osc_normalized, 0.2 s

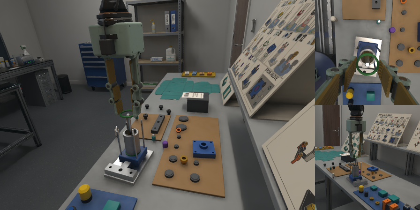R 644 147 1013, 0 -2 -100, 89 -45 1, 52. Camera 707 -368 1248, 6 91 -42, 99 -9 -5

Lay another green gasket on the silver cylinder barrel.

[-0.002, -0.001, -0.191, -0.005, -0.003, -0.001, 0.51]
